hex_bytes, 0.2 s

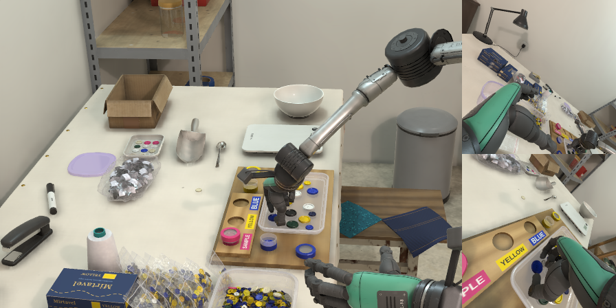R 65 896 1413, 1 100 -1, -22 1 98, 20, tips 17 23 106, 17 71 108, 6 43 74, -10 40 66, -22 39 60. L 149 638 884, -23 19 96, 97 -3 24, 96, tips 15 12 123, 21 -106 124, 4 -106 125, -13 -107 122, -28 -104 102. Camera 912, -2 46 89, 100 4 0

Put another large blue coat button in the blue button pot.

80280182D8007FD7BCCA2800800800800800800800800800800800800800800800800800800800800800000800800800800800800800800800800800800800800800
